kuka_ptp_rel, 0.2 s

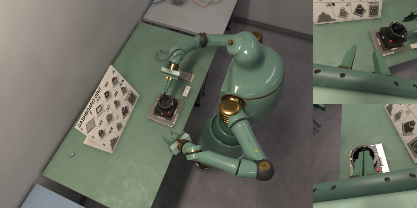R joints 77 7 -63 95 -120 71 -31, 448 176 179, -1 82 -57, 100 1 0, 1. L joints 88 135 -83 135 -60 43 -56, 320 439 187, 74 -35 -57, -42 -91 1, 40. Torso joints 296. Base. Camera 133 892 1406, 23 -43 -87, -91 -40 -4

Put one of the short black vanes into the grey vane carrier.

R: PTP_REL {A1 0.11, A2 -3.34, A3 -0.76, A4 -4.33, A5 0.25, A6 -1.28, A7 -1.12}
R: GRIP(0.0)
L: PTP_REL {A1 -0.02, A2 0.01, A3 0.03, A4 0.04, A5 -0.01, A6 -0.02, A7 0.05}
